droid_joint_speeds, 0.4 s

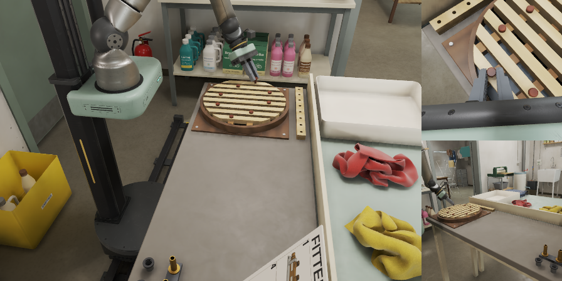R joints -40 42 3 115 -74 43 141, 490 228 68, 51 -38 -77, -55 -83 4, 13. Torso joints 549. Base. Camera 545 -972 703, -15 77 -62, 98 17 -2

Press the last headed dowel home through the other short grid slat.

[0.00, 0.03, -0.01, -0.01, -0.02, -0.01, 0.03, 1.00, 0.000, 0.000, 0.000, 0.000]
